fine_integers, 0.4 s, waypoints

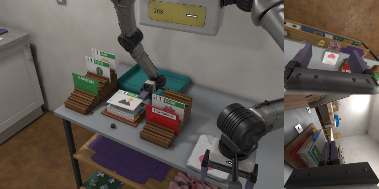R -77 -201 89, 99 -12 -6, 5 -7 100, 2. L 536 289 387, 0 0 -100, 0 -100 0, 94. Base. Camera 1016 275 943, -75 -33 -57, -40 92 0
-7695,-20070,8892,13540,11296,11368,213,53582,28926,38658,31415,0,0,9400,0,0,0

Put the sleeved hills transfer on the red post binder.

-7776,-20364,8933,14540,10168,12760,13,53579,28940,38666,31417,0,0,9400,2,12,0
